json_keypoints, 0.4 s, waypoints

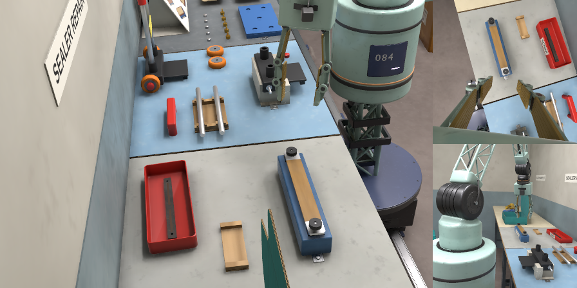R 572 -392 1021, 17 -12 -98, -41 -91 4, 75. Camera 1639 -638 1684, -80 3 -59, 9 99 -8
{"arm": {"points": [551.2, -378.3, 1138.3, 590.9, -348.9, 1019.0, 552.3, -436.1, 1022.8]}}

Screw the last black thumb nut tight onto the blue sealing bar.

{"arm": {"points": [551.5, -377.2, 1140.9, 602.2, -320.0, 1020.0, 539.2, -462.3, 1026.6]}}
